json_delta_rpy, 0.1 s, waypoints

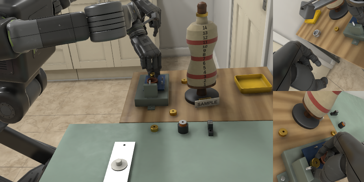R 474 32 60, 0 0 -100, 62 -79 0, 10, tips 14 29 124, 15 63 126, 6 43 74, -10 40 65, -22 39 59. L 457 242 139, 0 0 -100, -86 51 0, 16, tips 15 -25 124, 15 -68 125, 7 -44 74, -10 -40 66, -22 -39 59. Base. Camera 560 -923 518, -14 87 -48, 99 10 -10

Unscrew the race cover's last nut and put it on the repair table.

{"right": {"position": {"x": 0.0, "y": -0.4, "z": -0.2}, "rotation": {"roll": 0.2, "pitch": 0.1, "yaw": 38.3}, "grip": 0.00, "thumb": {"thumb_x": 1.7, "thumb_y": 14.1, "thumb_z": -4.1}, "index": {"index_x": 2.2, "index_y": -15.3, "index_z": -5.2}, "middle": {"middle_x": 0.0, "middle_y": 0.3, "middle_z": -3.5}, "ring": {"ring_x": 0.0, "ring_y": 0.0, "ring_z": -2.9}, "little": {"little_x": 1.0, "little_y": 0.0, "little_z": -2.0}}, "left": {"position": {"x": -0.2, "y": -0.5, "z": -0.4}, "rotation": {"roll": 0.0, "pitch": 0.0, "yaw": -0.6}, "thumb": {"thumb_x": 0.1, "thumb_y": -0.2, "thumb_z": 0.0}, "index": {"index_x": -0.1, "index_y": 0.4, "index_z": -0.1}, "middle": {"middle_x": 0.0, "middle_y": -0.1, "middle_z": 0.2}, "ring": {"ring_x": 0.0, "ring_y": 0.0, "ring_z": -0.3}, "little": {"little_x": 0.2, "little_y": 0.0, "little_z": 0.0}}, "base": {"forward": 0.1, "left": -0.2, "turn_left": 0.0}}
